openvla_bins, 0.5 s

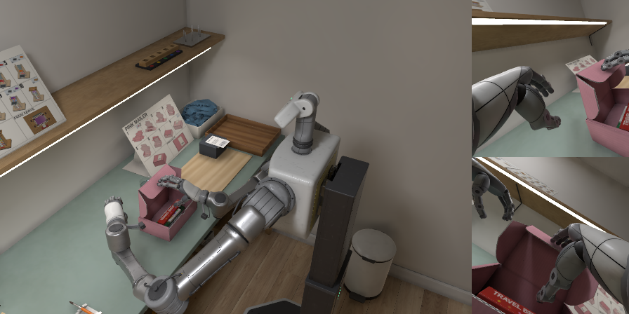R -296 163 1836, -87 23 45, -43 -80 -42, 104, tips 8 -15 130, 25 114 133, 6 119 133, -11 118 129. L -452 219 1683, -6 22 97, 43 89 -17, 56, tips 13 -15 134, 24 -87 136, 7 -87 135, -12 -88 131. Base. Camera 2171, 2 -82 -58

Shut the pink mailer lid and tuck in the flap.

145 102 105 128 128 128 255 128 128 128 128 129 127 129 127 128 128 128 128 128 128 128 128 128 128 138 128 128 128 128 128 128 128 128 128 128 128 128 128 128 128
